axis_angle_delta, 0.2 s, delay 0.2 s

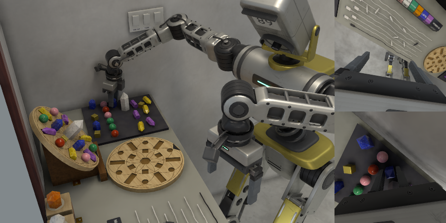R 291 -654 837, 7 -12 -99, -84 -54 0, 31. L 470 210 1130, 0 0 -100, 0 -100 0, 110. Base. Camera 931 624 1728, -49 -67 -56, -80 60 -3

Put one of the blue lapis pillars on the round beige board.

right position: 0.0 0.0 0.5; gripper: 0.0
